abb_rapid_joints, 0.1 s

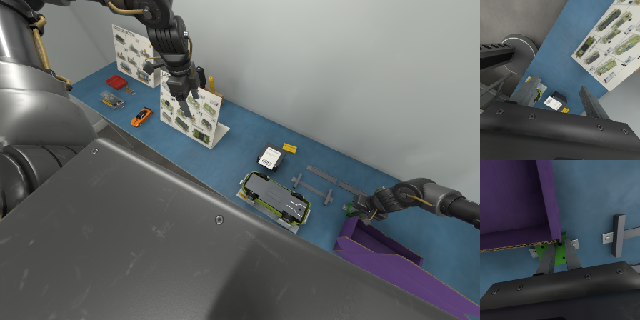R joints 71 39 -121 80 -45 -7 138, 480 -370 858, 0 0 -100, 11 99 0, 20. L joints 126 55 -125 123 -76 15 81, 431 381 1220, 0 0 -100, 95 30 0, 80. Torso joints 939. Base. Camera 109 30 1617, 44 22 -87, 45 -89 0
T_ROB_R: MoveAbsJ [71.1,39.4,-121.1,79.8,-45.4,-7.2,138.1], vmax, fine, tool0;
T_ROB_R: g_MoveTo 19.7;
T_ROB_L: MoveAbsJ [126.4,54.7,-125.1,122.8,-75.6,14.6,81.0], vmax, fine, tool0;
T_ROB_L: g_MoveTo 80.2;
Set_torso [938.8];
Set_base [0.0,0.0,0.0];

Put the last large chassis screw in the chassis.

T_ROB_R: MoveAbsJ [70.2,38.9,-121.0,78.6,-44.7,-7.2,137.6], vmax, fine, tool0;
